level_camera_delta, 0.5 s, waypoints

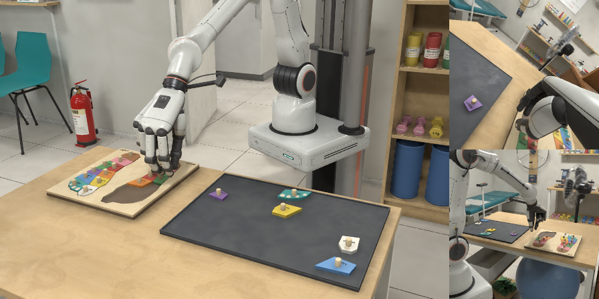R -161 509 1060, -1 100 -1, -47 -1 -88, 16, tips 21 47 177, 34 85 178, 9 85 178, -14 57 94, -30 55 84. Camera 588, -2 40 91, 100 4 0

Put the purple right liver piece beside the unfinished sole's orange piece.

R619508458500530498501t500500500m500500500r500500500l500500500
